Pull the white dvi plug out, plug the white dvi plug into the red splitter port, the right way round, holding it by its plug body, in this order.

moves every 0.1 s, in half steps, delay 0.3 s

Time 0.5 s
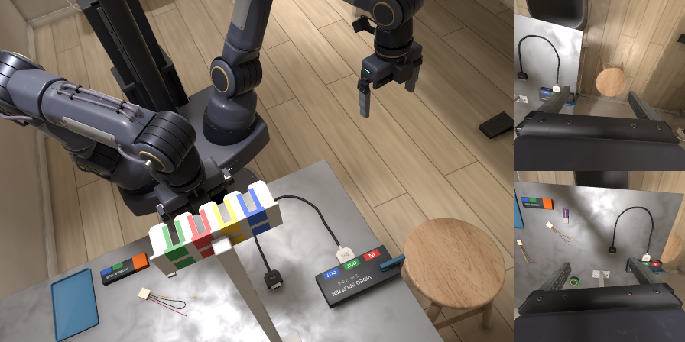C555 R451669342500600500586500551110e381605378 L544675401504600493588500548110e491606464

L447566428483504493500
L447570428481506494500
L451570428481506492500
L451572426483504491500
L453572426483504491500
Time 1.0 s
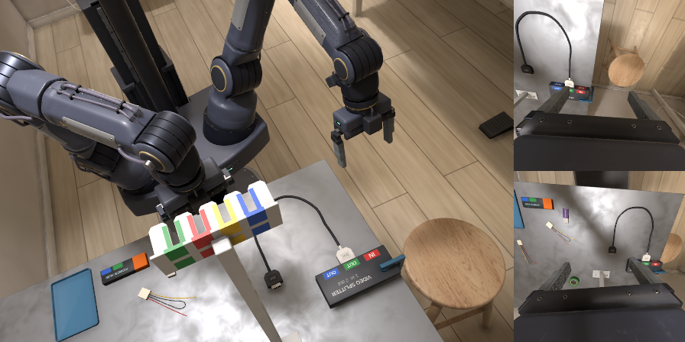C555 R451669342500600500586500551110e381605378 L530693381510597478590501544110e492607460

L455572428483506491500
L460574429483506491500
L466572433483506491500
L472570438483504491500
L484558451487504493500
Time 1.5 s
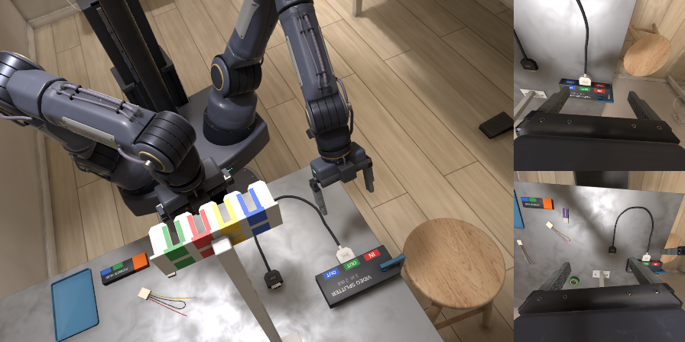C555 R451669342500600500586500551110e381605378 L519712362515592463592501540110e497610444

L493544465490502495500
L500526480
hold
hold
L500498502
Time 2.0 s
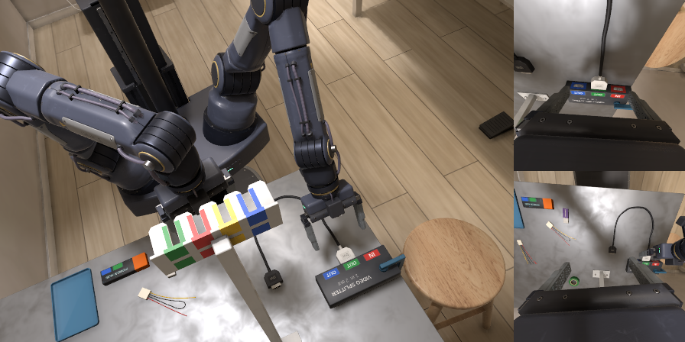C555 R451669342500600500586500551110e381605378 L515726351518587454593500537110e493614425

R498500502 L500500502500502500500
L500504498500502500460
L503520490500500500460
L506536481500500500460
L510546477
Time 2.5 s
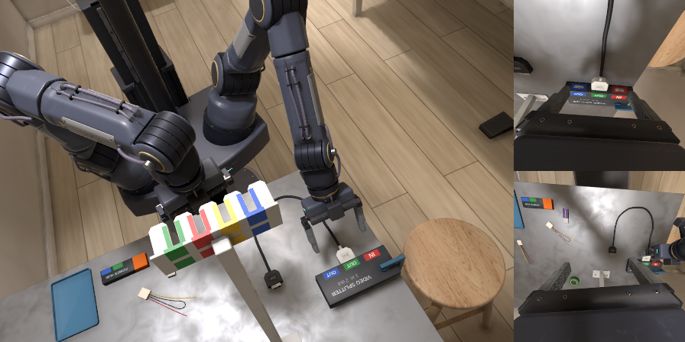C555 R451669342500600500586500551110e381605378 L515727350518587454593500537110e494614425

L510546477498500498460
L506536481498500498473
L503522488500500500500
L502510496
hold
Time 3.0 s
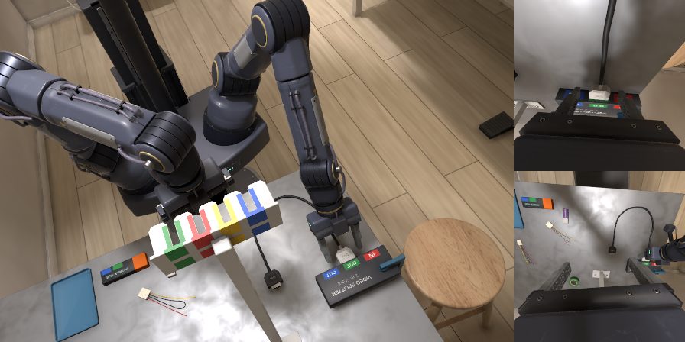C555 R451669342500600500586500551110e381605378 L517738345519586453593500537070e493621413

hold
L498498502500500500460
L500498502500500500460
L500498500500500500460
L498498500500500498490
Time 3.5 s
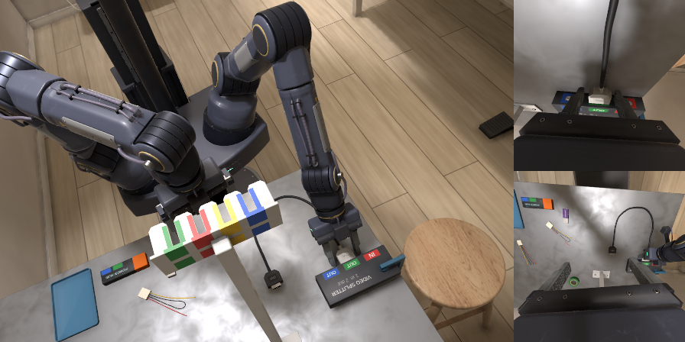C555 R451669342500600500586500551110e381605378 L518739344518587454593500537042e494622412

L498498500500500498490
L498498500498500500490
hold
hold
L498498500500500500500
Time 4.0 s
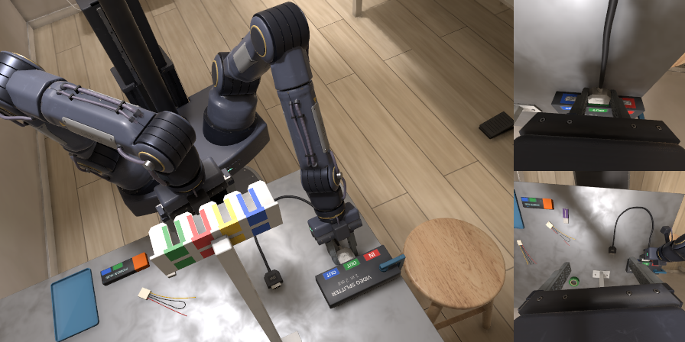C555 R451669342500600500586500551110e381605378 L518739344519587454593500537039e493622411

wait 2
L497498506
L493498513
L492498519
L488498525
L491498529
L501498528
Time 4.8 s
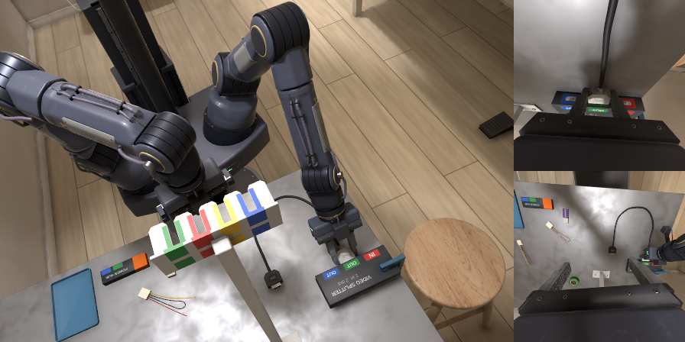C555 R451669342500600500586500551110e381605378 L518739344519586453593500537039e492622411

L520500522
L536500523
L542498520
L542498518
L533498511
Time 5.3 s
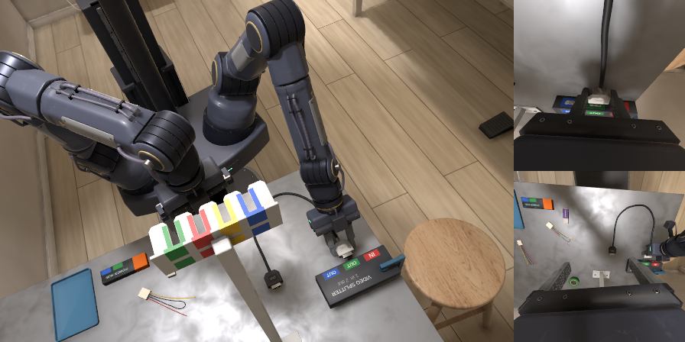C555 R451669342500600500586500551110e381605378 L519739350518586453593500537039e495621415

L524498504
L512498497
L506498495
L501498494
L501498494
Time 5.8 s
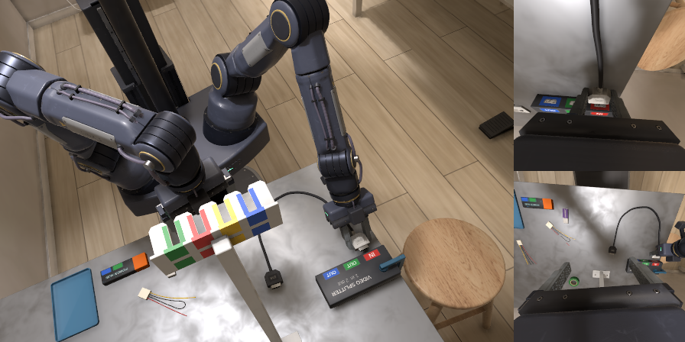C555 R451669342500600500586500551110e381605378 L528739353518587453593500537039e504623421

hold
hold
L498498500
hold
hold
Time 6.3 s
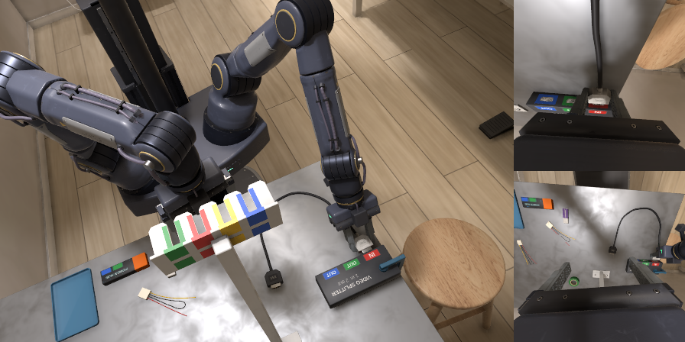C555 R451669342500600500586500551110e381605378 L529739351518586453593500537039e505623421

hold
hold
L496496502
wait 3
L500500498
L501500494
L503500492
L503498492
L503498490
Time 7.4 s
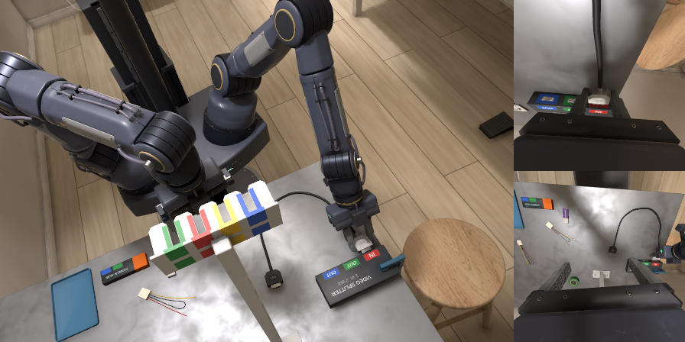C555 R451669342500600500586500551110e381605378 L529739351518586453593500537039e505624421

L507498485
L508498481
L510498477
hold
hold
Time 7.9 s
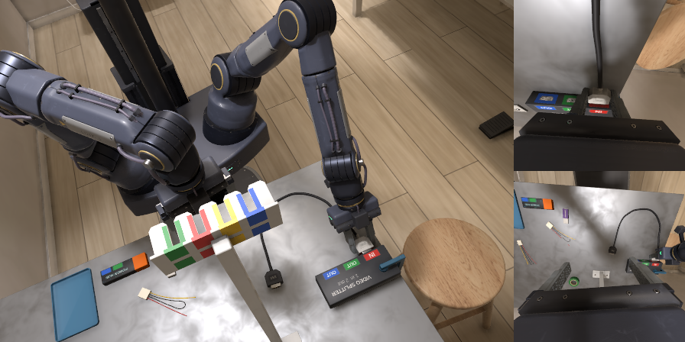C555 R451669343500600500586500551110e381605378 L529739350518587454593500536039e507625422

L505498488
L500498498
L498498504
R498498502 L497496506
L497496506
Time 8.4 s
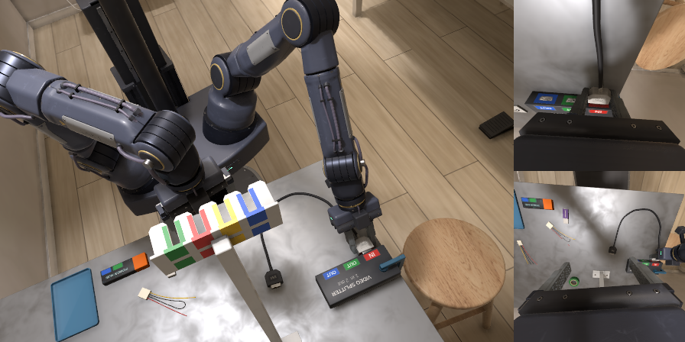C555 R451669342500600500586500551110e381605378 L529739350518587454593500536039e507625421

hold
hold
hold
L500500500
L502500498
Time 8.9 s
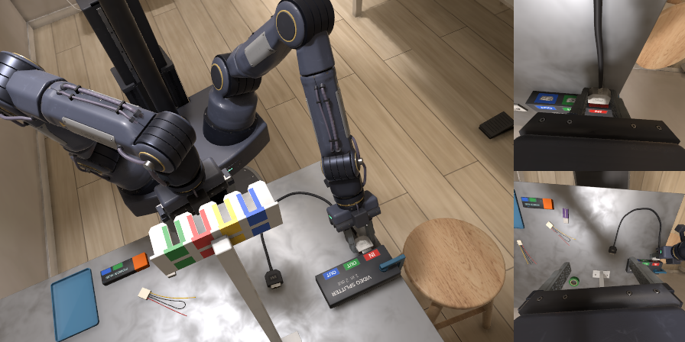C555 R451669342500600500586500551110e381605378 L529739351518586453593500537039e505623421

L501498494
L501498492
L503498490
L503498488
L505498484
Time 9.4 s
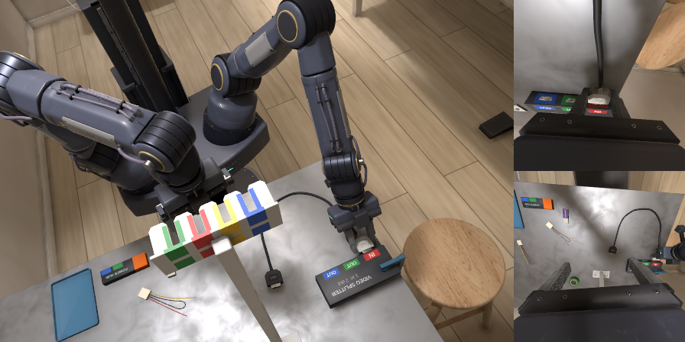C555 R451669342500600500586500551110e381605378 L530739350518587454593500537039e506624421

L507498483
L507498483
hold
hold
L501498494
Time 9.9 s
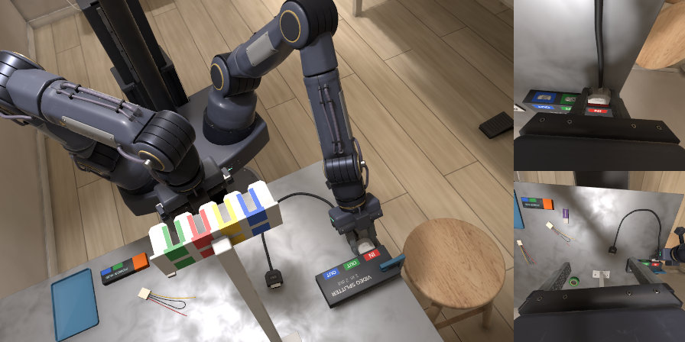C555 R451669342500600500586500551110e381605378 L530739349518587454593500537039e508626421

L500498498
L498498502
L496498504
L495498507
hold
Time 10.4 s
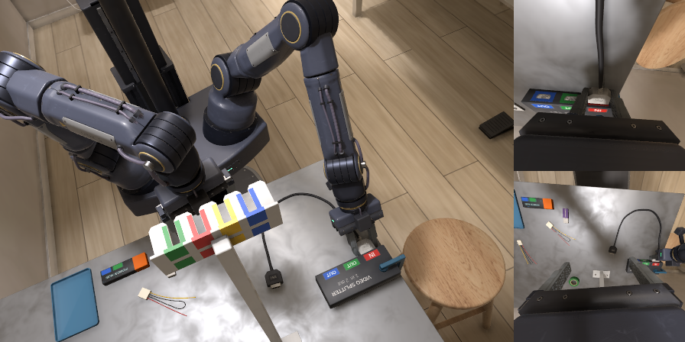C555 R451669342500600500586500551110e381605378 L530739349518587454593500537039e507625421

hold
L498498502500500500500
hold
hold
hold
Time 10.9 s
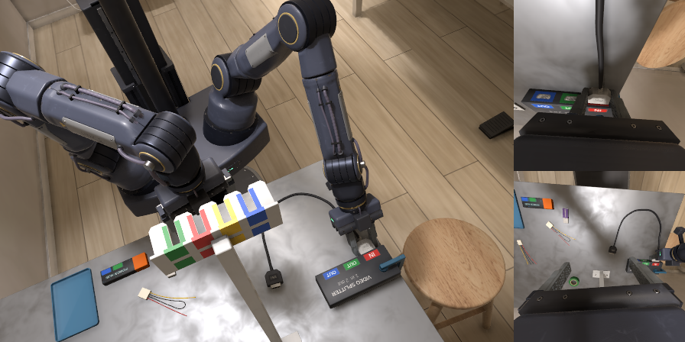C555 R451669342500600500586500551110e381605378 L530739349519586453593500537039e506625420

hold
hold
hold
hold
L498498502500500500517
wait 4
L497490506
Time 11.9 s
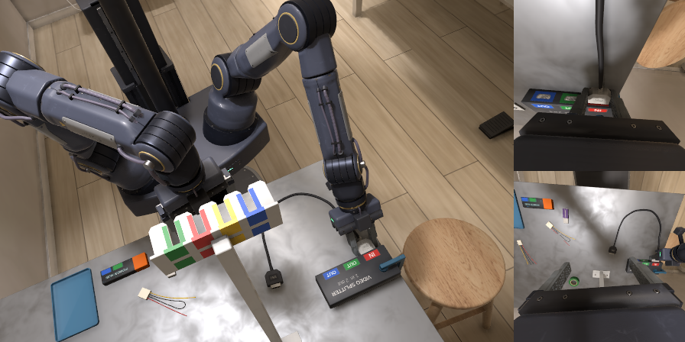C555 R451669342500600500586500551110e381605378 L530739349519586453593500537046e506625420

L491476517
L486460527500502500500
L483450534
L484444542
L482446542
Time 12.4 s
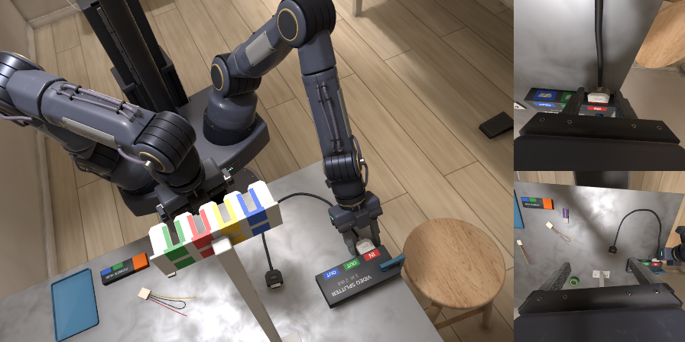C555 R451669342500600500586500551110e381605378 L529736351519586453593500537056e505621425

L482450542
L483458540
L487472529
L493488515
hold
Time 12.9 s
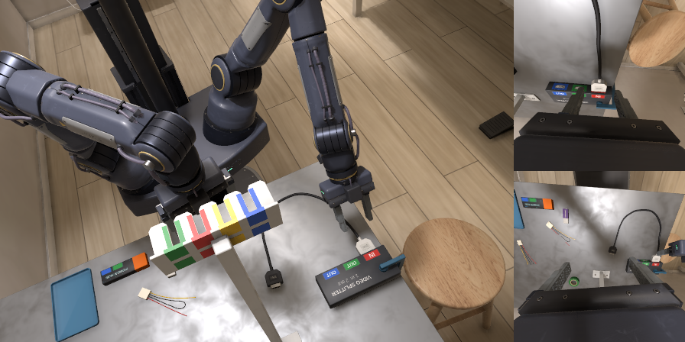C555 R451669342500600500586500551110e381605378 L525722362518586453593500537056e502613441

hold
hold
hold
hold
hold
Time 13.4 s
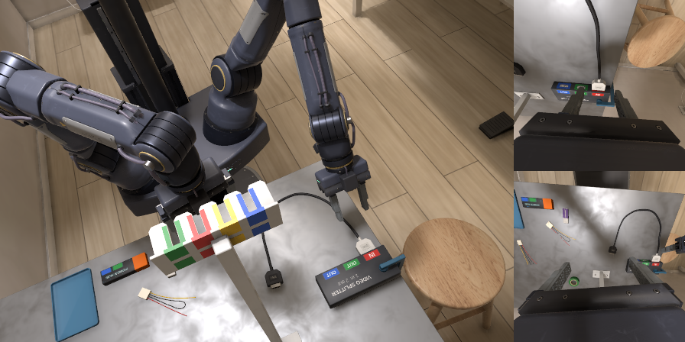C555 R451669342500600500586500551110e381605378 L524721364518586453593500537056e501612444

hold
hold
hold
hold
hold
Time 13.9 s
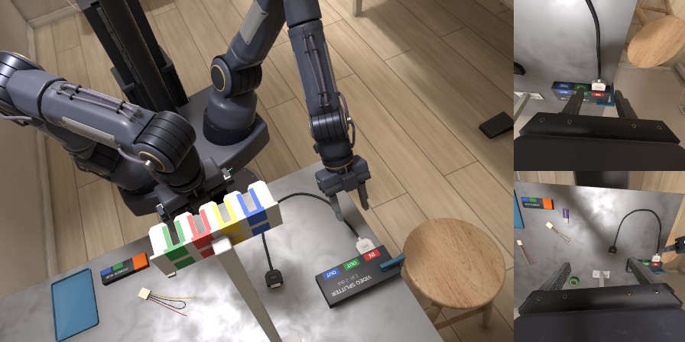C555 R451669342500600500586500551110e381605378 L524721364518586453593500537056e501612444

hold
hold
hold
hold
hold
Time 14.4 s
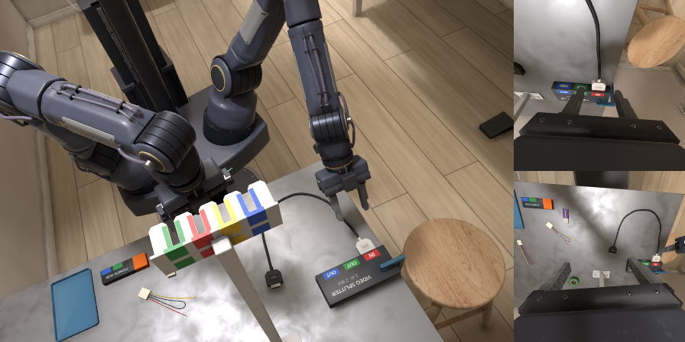C555 R451669342500600500586500551110e381605378 L524721364518586453593500537056e501612444

done
